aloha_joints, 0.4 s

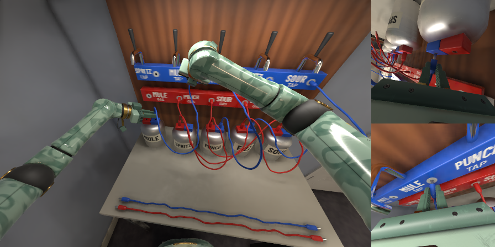R joints 85 15 -67 89 61 -97 -69, 649 -34 390, 82 10 -57, -13 -93 -34, 15. L joints 52 34 -41 75 109 -62 -33, 628 155 208, 43 -75 -50, 87 49 1, 15. Torso joints 375. Base. Camera 133 -1 616, 72 -1 -69, -2 -100 0
[0.912, 0.591, -0.707, 1.306, 1.903, -1.085, -0.575, 0.13, 1.492, 0.270, -1.165, 1.548, 1.068, -1.691, -1.196, 0.13, 0.375, 0.000, 0.000, 0.000]

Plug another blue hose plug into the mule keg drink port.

[0.920, 0.609, -0.712, 1.327, 1.902, -1.101, -0.544, 0.00, 1.492, 0.270, -1.166, 1.538, 1.047, -1.675, -1.203, 0.00, 0.374, 0.000, 0.000, 0.000]
